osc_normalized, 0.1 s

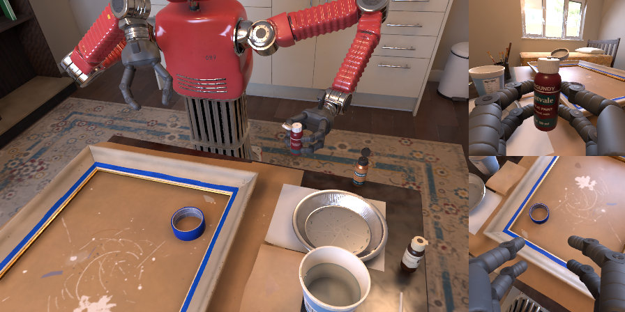R 582 78 283, 46 27 -85, 51 -86 0, 55, tips 18 -36 147, 18 35 146, -18 35 147, -18 -36 146. L 485 434 146, 94 -34 -1, -34 -94 0, 26, tips 18 22 146, 18 -21 146, -18 -22 146, -18 21 145. Camera 1212 536 714, -71 -28 -64, -31 95 -7

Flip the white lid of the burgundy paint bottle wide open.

[0.000, 0.000, 0.000, 0.000, 0.000, 0.000, 0.12, 0.000, 0.000, 0.000, 0.000, 0.000, 0.000, 0.000, 0.000, 0.000, 0.000, 0.000, 0.000, -0.049, 0.091, -0.056, 0.000, 0.001, 0.010, 0.82, 0.000, 0.000, 0.000, 0.000, 0.000, 0.000, 0.000, 0.000, 0.000, 0.000, 0.000, 0.000]
